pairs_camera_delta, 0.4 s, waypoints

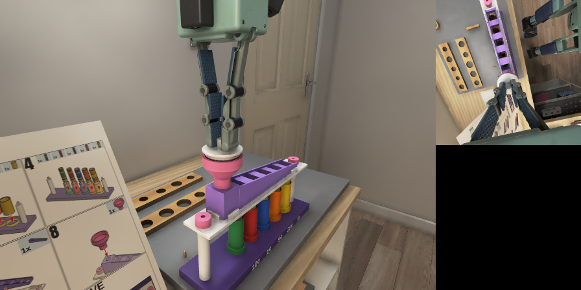R 6 -16 336, 1 95 32, 75 20 -63, 14. Base. Camera 345, -1 -95 -32

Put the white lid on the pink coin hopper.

position x=-2 y=+8 z=+3 rotation rx=+0.0 ry=+0.0 rz=+0.3 grip=-2 | base forward=-1 left=+0 turn_left=+0.0
